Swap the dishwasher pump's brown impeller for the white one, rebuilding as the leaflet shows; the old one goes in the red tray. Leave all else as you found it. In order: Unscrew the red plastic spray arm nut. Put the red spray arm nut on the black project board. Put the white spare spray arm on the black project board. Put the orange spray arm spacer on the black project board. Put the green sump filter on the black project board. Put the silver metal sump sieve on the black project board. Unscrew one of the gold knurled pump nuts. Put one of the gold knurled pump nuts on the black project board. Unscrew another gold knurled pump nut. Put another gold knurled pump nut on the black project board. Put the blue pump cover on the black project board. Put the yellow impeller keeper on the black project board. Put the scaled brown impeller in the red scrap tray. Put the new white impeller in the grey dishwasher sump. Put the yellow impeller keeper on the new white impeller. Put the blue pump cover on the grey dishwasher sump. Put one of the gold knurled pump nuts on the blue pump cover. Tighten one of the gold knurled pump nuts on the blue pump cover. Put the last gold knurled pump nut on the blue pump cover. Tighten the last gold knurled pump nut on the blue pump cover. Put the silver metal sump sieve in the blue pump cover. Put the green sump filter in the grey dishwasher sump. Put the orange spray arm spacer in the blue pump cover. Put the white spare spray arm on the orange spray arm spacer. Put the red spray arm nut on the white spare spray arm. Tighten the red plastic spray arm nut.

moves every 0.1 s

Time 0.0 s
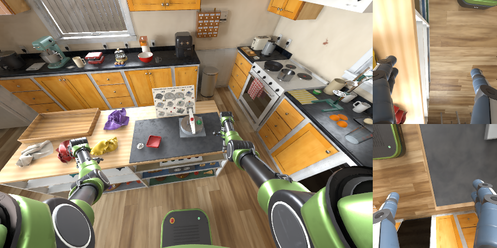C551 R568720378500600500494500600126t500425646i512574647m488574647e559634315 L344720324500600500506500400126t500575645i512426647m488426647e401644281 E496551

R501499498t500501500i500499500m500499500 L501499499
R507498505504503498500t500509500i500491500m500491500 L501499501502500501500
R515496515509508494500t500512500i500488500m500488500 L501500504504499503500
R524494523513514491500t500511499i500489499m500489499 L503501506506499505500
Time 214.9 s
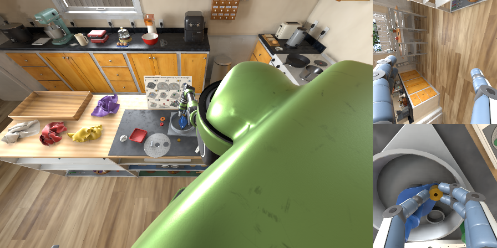C556 R492718418500600500560501580015t500483645i512515646m488516646e513634350 L362669205418557509557582494126t500575645i512426647m488426647e475660192 E446556

Rm500495498
R501499499500501500500t500505498i500497499m500497499
R501499499501503500500t500499500i500499500m500499500
R501499499501517500500t500498500i500501500m500501500
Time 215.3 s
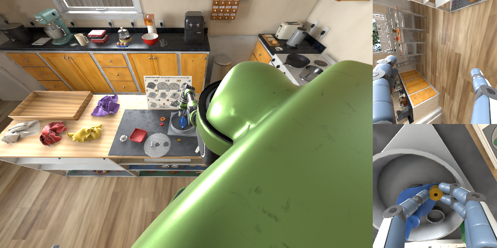C556 R492718418500600500560500580016t500482645i512515646m488516646e513634351 L362669205418557509557582494126t500575645i512426647m488426647e475660192 E446556

R500499499501539500500t500497500i500503500m500503500
R500499499500558500500t500497500i500504500m500504500
R499499499500570500500i500504500
R500498499500574501500t500498500
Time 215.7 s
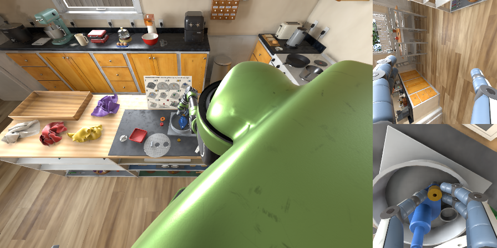C556 R492718418501600500593499538024t500478646i512519646m488520646e515643341 L362669205418557509557582494126t500575645i512426647m488426647e475660192 E446556

R499498499500575501500
R499498499501575501500i500502500m500501500
R499499499501575500500
R499499499502562501500m500501500
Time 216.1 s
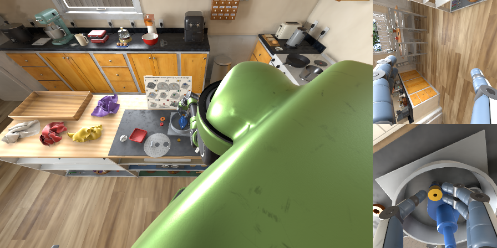C556 R492718418501600498589498455026t500477646i512521646m488521646e516652326 L362669206418557509557582494126t500575645i512426647m488426647e474660193 E446556

R499498500502540501500i500501500
hold
Rm500501500
hold
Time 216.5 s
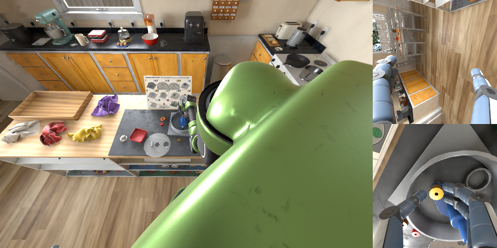C556 R491717419500600500569500427027t500477646i512522646m488521646e516655321 L362669206418557509557582494126t500575645i512426647m488426647e475660193 E446556

hold
R501499498500499500500t500505500i500496500m500497500
R501499498500498500500i500495500m500496500
R501499498500496500500t500505500m500496500
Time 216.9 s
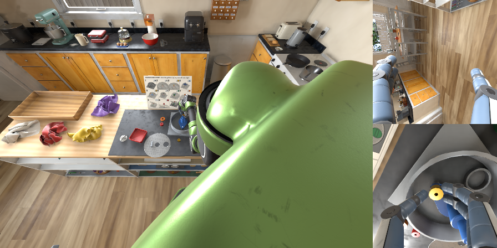C556 R491717419500600500569500428022t500480646i512519647m488520646e516655320 L362669206418557509557582494126t500575645i512426647m488426647e475660193 E446556

R500499499500495500500t500505500i500495500m500496500
R500499499500495500500t500501500i500498500m500496500
R500499499500492500500i500501500m500496501
R500499498500474500500t500504499i500497499m500499500
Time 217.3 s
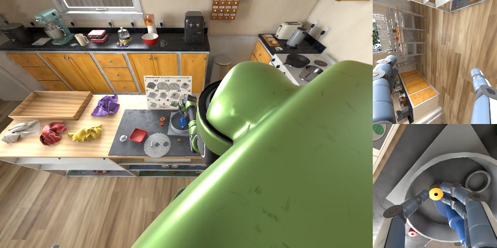C556 R491717419500600500572500431018t500482646i512518647m488517647e516655321 L362669206418557509557582494126t500575645i512426647m488426647e475660193 E446556

R500499498500453500500t500508497i500494498m500497498
R500500499500437500500t500507497i500495498m500498498
R500499499500429501500t500508497m500498499
R501499498500427501500i500495499m500496499
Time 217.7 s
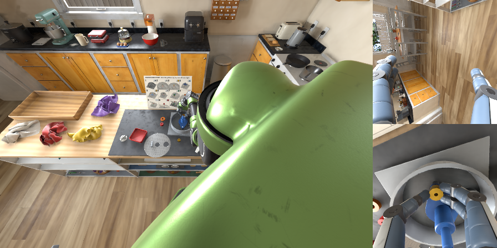C556 R491718418501600500599499485015t500484645i512516646m488516646e516650330 L362669206418557509557582494126t500575645i512426647m488426647e475660193 E446556

R501498498500426501500t500508497
R501498498500426501500t500509497i500494498m500495498
R501498498499429501500t500510497m500495498
R501498498499449501500
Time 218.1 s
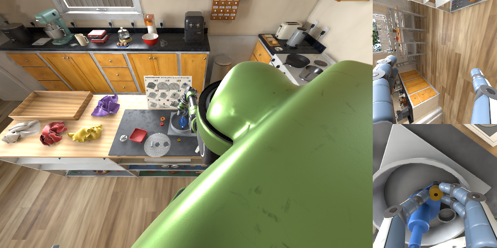C556 R491718418500600501578499563015t500484645i512516646m488516646e514639345 L362669206418557509557582494126t500575645i512426647m488426647e475660193 E446556

R501498499498471500500
R501498499499489500500
hold
hold
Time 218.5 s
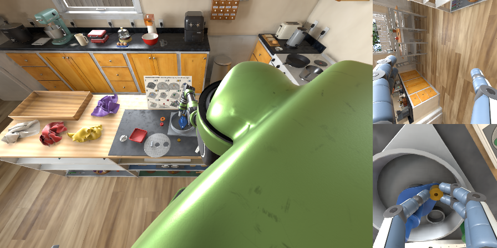C556 R491718418499600500560501580015t500484645i512516646m488516646e513634350 L362669206418557509557582494126t500575645i512426647m488426647e475660192 E446556

hold
R500498499500502499500t500505498i500497499m500497499
R500498499500507499500t500500499i500499500m500499500
R500499500501527499500t500498500i500501500m500502500
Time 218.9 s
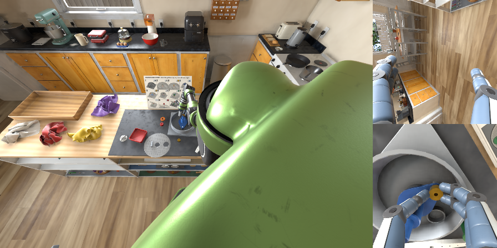C556 R491718418500600500563500577017t500482645i512516646m488516646e513635350 L362669205418557509557582494126t500575645i512426647m488426647e475660192 E446556

R500499500501549500500t500498500i500503500m500503500
R500499500501566500500t500497500i500505500m500504500
R500498499500573501500t500498500
R500498499500575501500t500498500m500501500
